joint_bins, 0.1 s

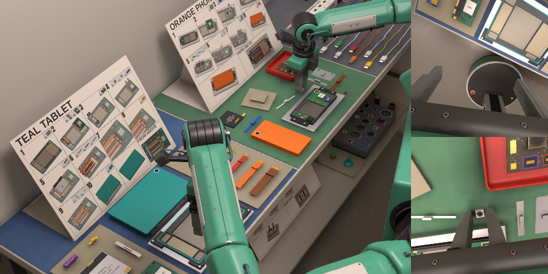R joints -49 99 43 108 -87 82 -140, 483 -510 21, 1 0 -100, -26 -97 0, 21. L joints 111 51 -86 109 -70 104 -119, 511 246 227, 0 0 -100, 0 -100 0, 110. Torso joints 503. Base. Camera 137 1173 1318, 28 -70 -66, -94 -34 -4

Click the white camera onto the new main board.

128 128 127 128 128 127 128 48 128 128 128 128 128 128 128 255 128 128 128 128
